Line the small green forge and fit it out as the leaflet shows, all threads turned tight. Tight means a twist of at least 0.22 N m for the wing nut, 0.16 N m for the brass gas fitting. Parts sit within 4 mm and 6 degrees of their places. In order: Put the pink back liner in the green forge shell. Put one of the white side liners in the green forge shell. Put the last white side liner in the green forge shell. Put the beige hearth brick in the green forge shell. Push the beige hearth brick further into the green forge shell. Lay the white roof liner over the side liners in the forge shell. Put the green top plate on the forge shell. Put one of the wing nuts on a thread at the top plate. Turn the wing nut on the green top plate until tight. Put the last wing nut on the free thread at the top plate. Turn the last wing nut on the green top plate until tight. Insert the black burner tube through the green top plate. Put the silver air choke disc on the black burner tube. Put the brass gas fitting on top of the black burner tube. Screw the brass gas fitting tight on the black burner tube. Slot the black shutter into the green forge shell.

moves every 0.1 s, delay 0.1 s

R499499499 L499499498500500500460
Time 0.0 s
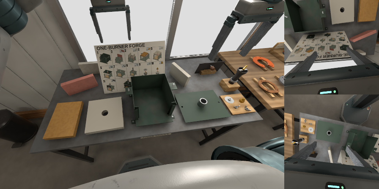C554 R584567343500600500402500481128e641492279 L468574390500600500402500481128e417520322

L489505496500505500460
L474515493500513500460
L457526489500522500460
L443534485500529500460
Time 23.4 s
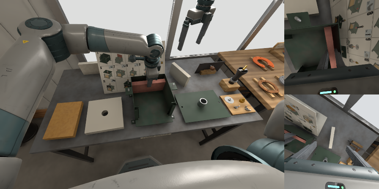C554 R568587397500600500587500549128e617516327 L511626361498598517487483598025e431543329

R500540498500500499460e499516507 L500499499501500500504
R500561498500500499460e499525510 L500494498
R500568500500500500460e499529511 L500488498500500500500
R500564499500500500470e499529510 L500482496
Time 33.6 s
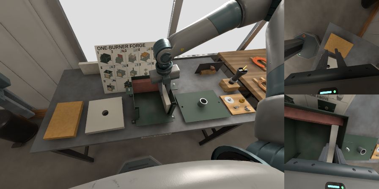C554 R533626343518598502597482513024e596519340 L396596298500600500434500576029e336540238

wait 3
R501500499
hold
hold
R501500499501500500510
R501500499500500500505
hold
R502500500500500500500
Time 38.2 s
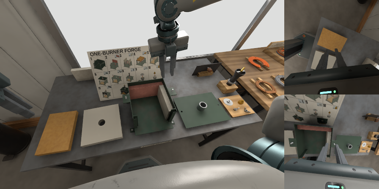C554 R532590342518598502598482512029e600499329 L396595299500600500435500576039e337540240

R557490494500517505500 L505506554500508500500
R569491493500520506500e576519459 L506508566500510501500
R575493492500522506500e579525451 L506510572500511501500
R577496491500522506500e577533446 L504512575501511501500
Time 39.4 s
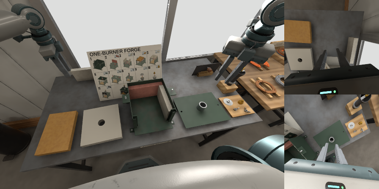C554 R593594336499600500586501449029e658538282 L400609370500600499467501595041e362542294

L503520570501510500500
R500499499 L502520565502510500500
L502518554502509501500
L501515542502507501500
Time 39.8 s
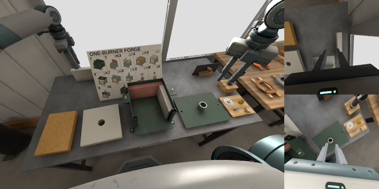C554 R595594336500600500586501448029e659539281 L401615392501600499479502598041e380546310

L500510526
hold
hold
hold
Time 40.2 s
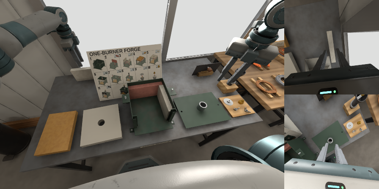C554 R595594336500600500586500448029e659539281 L401618399500600499482501598041e387548315

hold
L500499499
hold
hold
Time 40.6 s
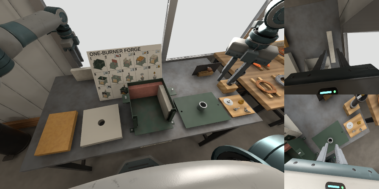C554 R595594336500600500586500448029e659539281 L401618399500600500482500598041e387548315

R498498499
hold
hold
hold
hold
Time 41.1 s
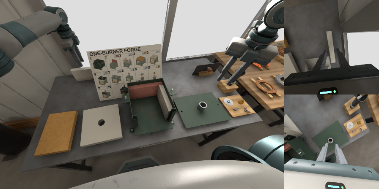C554 R594594336500600500586500448029e659539282 L401618399500600500482500598041e387548315

L499511498500501500500
L499522498
L498530498
L499529499
L499527499e505512501
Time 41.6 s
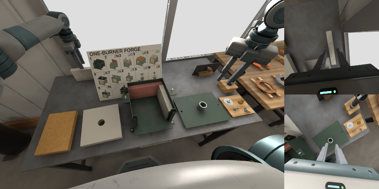C554 R594594336500600500586500448029e659539282 L401625399500600500483500599041e387553315

L500523499e505511501
L500516498
hold
hold
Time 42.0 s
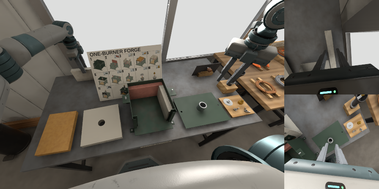C554 R594595336500600500586500448029e659539281 L401633399500600500483500599041e388556315

hold
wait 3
L498499498
hold
hold
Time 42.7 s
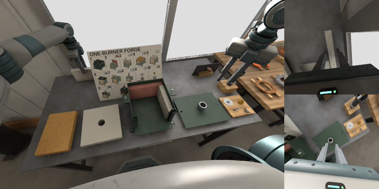C554 R594595336500600500586500448029e659539281 L401634399500600500483500599041e388556315

hold
hold
L499499499500500500460
hold
hold
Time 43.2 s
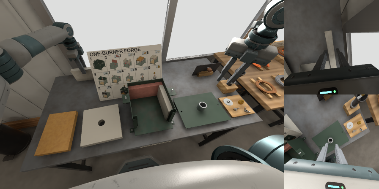C554 R594595336500600500586500448029e659539281 L401634399500600500483500599024e388556315

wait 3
L500494498
L500487498
L500473499
L500461499
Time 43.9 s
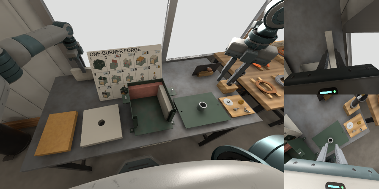C554 R594595336500600500586500448029e659539281 L401632399500600500483500599024e387555315

L500453499
L499450498
L499449498e504474500
L499449498e507472503
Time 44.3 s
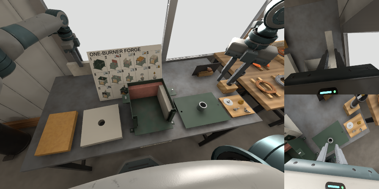C554 R594595336500600500586500448029e659539281 L401616399500600500483500599024e387547315

L500447498e508472501
L501443498e511472502
L503434497e513468501
L504426495e517463502
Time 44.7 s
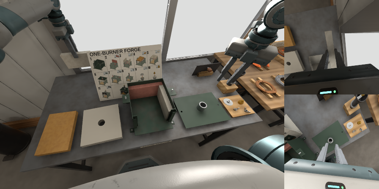C554 R594595336500600500586500448029e659539281 L401598399500600500483500599024e389536315

L507421492e519459501
L511421490e521459499
L517423486e520460497
L523426481500501500500e518462496
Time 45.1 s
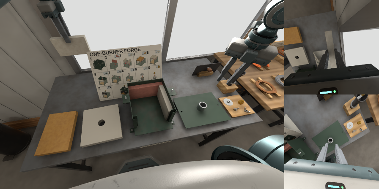C554 R594595336500600500586500448029e659539281 L404573397500600500483500599024e394522314

L532433474499508500500e513465493
L542442467498515500500e510465490
L551458460497522500500e504464485
L557473455497526499500e500464482
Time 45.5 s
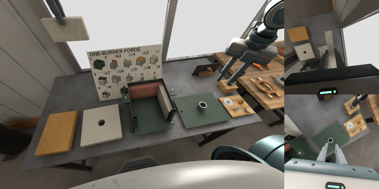C554 R594595336500600500586500448029e659539281 L415551389499600499493501600024e396509310

L560492452496528499500e497472483
L561506451496528499500e497484489
L561518451496529500500e498496497
L560525453496529500500e501503503
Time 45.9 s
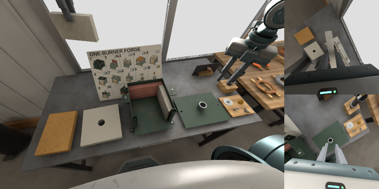C554 R594594336500600500586500448029e659539282 L436548374498600496525504597024e394501305

R499499499 L559531454496529500500e505508508
L557534455496529501500e510510511
L556538455496529501500e515512514
L556539456497529501500
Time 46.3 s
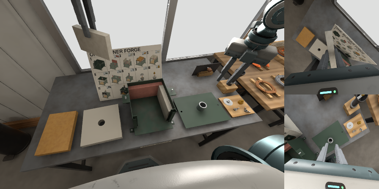C554 R594595336500600500586500448029e659539282 L455558358494600493556509583024e397504308

L556540456497529501500
L555541457497529502500
L554540457497529502500e536515522
L554540458497528502500e541514522
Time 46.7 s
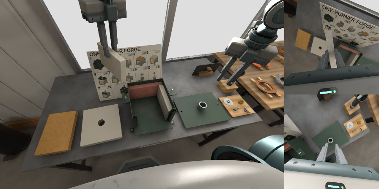C554 R594594336500600500586500448029e659539282 L474571344489599493580513559024e406508314

L553537459498527502500e544513520
L550534461498526502500e546514519
L543527467499522501500e542512515
L534520473499518501500
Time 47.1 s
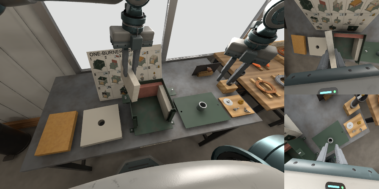C554 R594595336500600500586500448029e658539282 L492584331484599495594517530024e421512320

L521511482
L510505490500505500500
hold
hold
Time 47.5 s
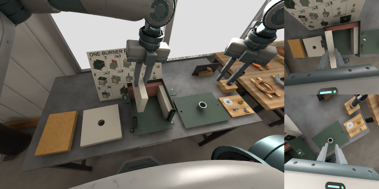C554 R594595336500600500586500448029e658539282 L499589326483598497597518519024e426513322

L499498499
hold
hold
L499512499
L498526499
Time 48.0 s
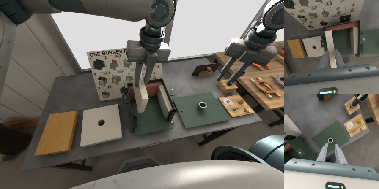C554 R594595336500600500586500448029e658539282 L499589326483598497597517519024e426514322

L498538499
L498540499
L498540500e503523507
L498540500
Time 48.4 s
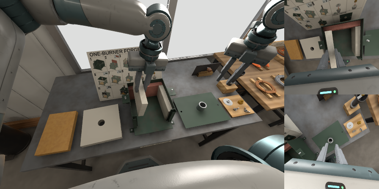C554 R594595336500600500586500448029e658539282 L499601326483598496597517519024e427522325

L498540500
L499540501
L499540502
L498538502
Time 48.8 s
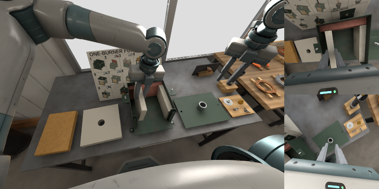C554 R594594336500600500586500448029e658538282 L499615326483598496597518519024e428530327

L493529500
L488518497
L483508496e485501498
L481503495
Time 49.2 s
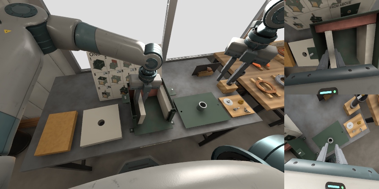C554 R594595336500600500586500448029e658538282 L496625327483598497597517519024e425536327

L486501497
L493501498
L498501499
hold
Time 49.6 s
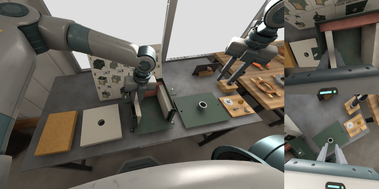C554 R594594336500600500586500448029e658538282 L492625326483599497597517519024e422535327

hold
hold
L499499499500500500510
L499499499500500500505
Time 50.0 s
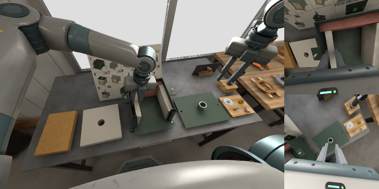C554 R594594336500600500586500448029e658538282 L492626326483599497597517519024e422535327

hold
hold
L499496499
L501490499
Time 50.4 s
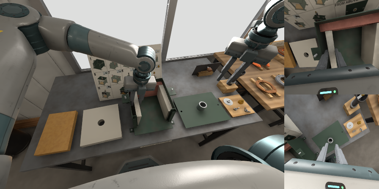C554 R594594336500600500586500448029e658538282 L492626326483599497597517519029e422535327

L502484499
L502481499
L504474499
L506462500
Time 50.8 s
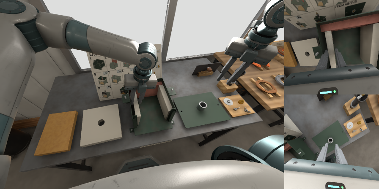C554 R594594336500600500586500448029e658538282 L493621326483599497597517519029e422531326

L506453500
L504450500e502470493
L501450499e500470492
L499449499e499470491
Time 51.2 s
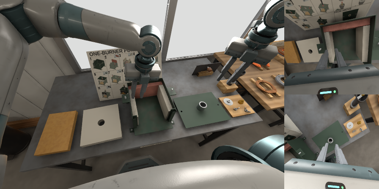C554 R594594336500600500586500448029e658538282 L495606326483599497597517519029e423522324

L499454499e499475492
L499464499e500480493
L499477499
hold
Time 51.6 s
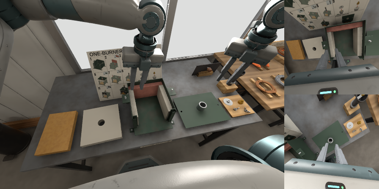C554 R594595336500600500586500448029e658539282 L495592327483599497597517519029e422514321

L499495499
hold
hold
hold
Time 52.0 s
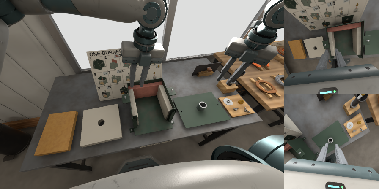C554 R594594336500600500586500448029e658538282 L495590327483598497597517519029e422514321

B498499501
B493496502
B485491505
R501499497500500500500 B477485507
B470480510
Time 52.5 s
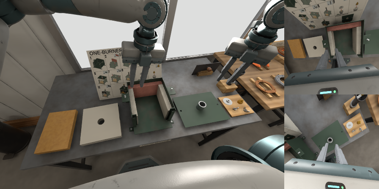C554 R594594336500600500586500448029e660539280 L495590326483599496597517519029e424513319

B463477512
R499499499 B457473514
R498498499 B452470516
B449467517
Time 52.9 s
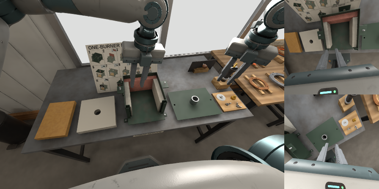C554 R594595336500600500586500448029e660538280 L495590326483599497597517519029e424513318

B445465518
B442462519
B441462520
B441462520
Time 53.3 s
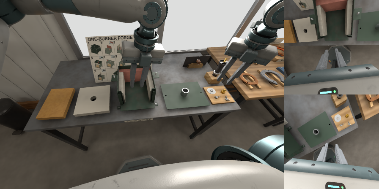C554 R594594336500600500586500448029e661538280 L495590326483599497597517519029e424513318

B441462519
B443463519
B446466518
B450468517
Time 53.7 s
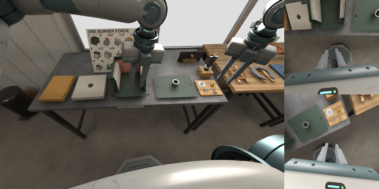C554 R594594337500600500586500448029e660538281 L495590327483598497597517519029e424514319

B455471515
B461475513
B467479511
B474483509
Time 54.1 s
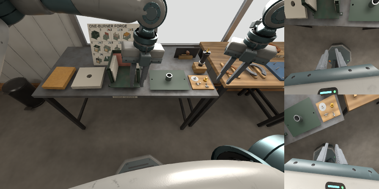C554 R594595337500600500586500448029e659538282 L495590327483598497597517519029e423514320

B481488506
B488493503
hold
hold
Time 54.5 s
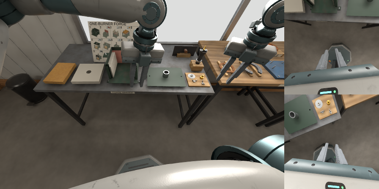C554 R593595337500600500586500448029e657538283 L494590327483598497597517519029e421514322

hold
hold
hold
hold
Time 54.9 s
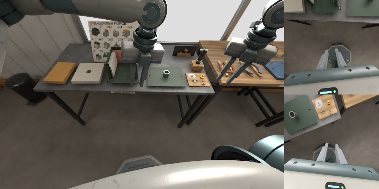C554 R594595336500600500586500448029e658538282 L495590327483599497597517519029e423513321

hold
hold
L482504505506493498508
L465509510512486495500
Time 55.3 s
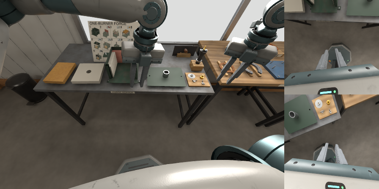C554 R594594336500600500586500448029e658538282 L495590327483599497597517519029e421513321

L445514516518479492500
L434516519521475490500
L427518522523473490500e420508468
L426518523524472490500
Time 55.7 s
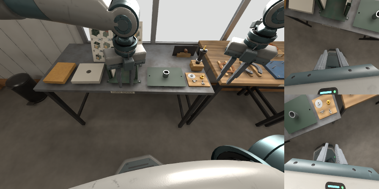C554 R594594336500600500586500448029e658538282 L477595333491599514590502544037e396515313

L426517523524472489500
L425517523525473488500
L424517523525473488500
L423516522526474488500
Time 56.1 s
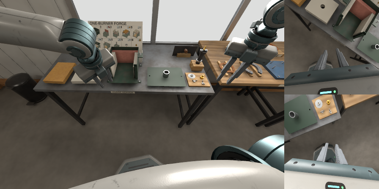C554 R594595336500600500586500448029e658539282 L452601341495592539570475567037e370524298

L423515522526474488500
L423515522527475488500
L423514523528476488500e451551439
L422514523529477487500e457551435
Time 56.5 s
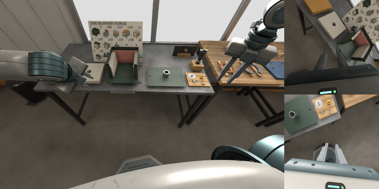C554 R594594337500600500586500448029e659539282 L426607349492577563542445572037e351541279

Re499498502 L421513522531479487500e464550434
L421513522532480488500
L421513521533483488500
L422512521534485489500
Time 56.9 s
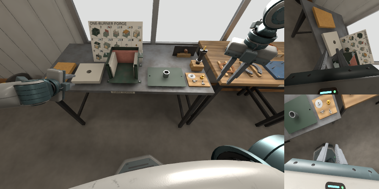C554 R594594337500600500586500448029e659538282 L400612358483553583514418555037e340557257

L423511520535489490500e490534455
L426510519536494491500e496531467
L432509517533501493500e498525473
L439510515529508496500e499520480
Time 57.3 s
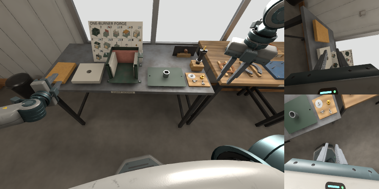C554 R594594337500600500586500448029e659538282 L374616365477519595497402518037e337568244

L446512514520514498500
L449515514507519501500
L451518514495520503500
L453519511486517504500
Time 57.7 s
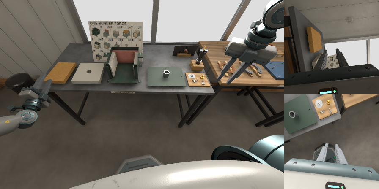C554 R594594337500600500586500448029e659538282 L356620370493498600496400498037e337570238

L459519508483512503500
L471512504487506502500
L485506502
hold
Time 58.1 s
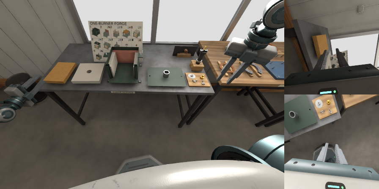C554 R594594337500600500586500448029e659538282 L343626373507514599500401514037e336567237

hold
hold
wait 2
L502498500
L503498500
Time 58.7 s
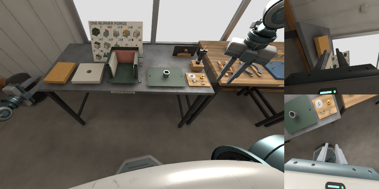C554 R594594337500600500586500448029e659538282 L342626373507515599501401515037e336567237

hold
hold
hold
hold
